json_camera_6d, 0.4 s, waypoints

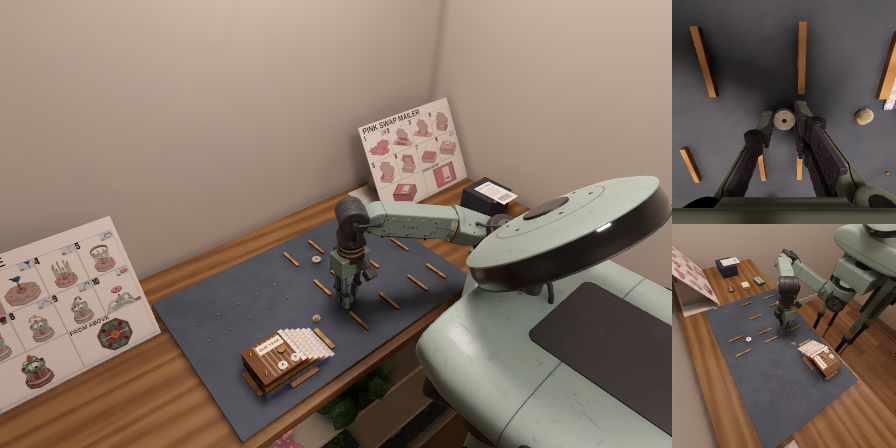R 32 181 1144, -1 80 60, -80 35 -49, 24. Base. Camera 1685, 1 -80 -60
{"arm": {"position": [0.032, 0.181, 1.144], "rotation": [0.600, 0.481, -0.640, -0.800, 0.351, -0.486], "gripper": 0.024}, "base": [0.000, 0.000, 0.000]}

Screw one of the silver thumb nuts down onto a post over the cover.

{"arm": {"position": [-0.057, 0.186, 1.047], "rotation": [0.876, 0.294, -0.383, -0.483, 0.519, -0.706], "gripper": 0.020}, "base": [0.000, 0.000, 0.000]}
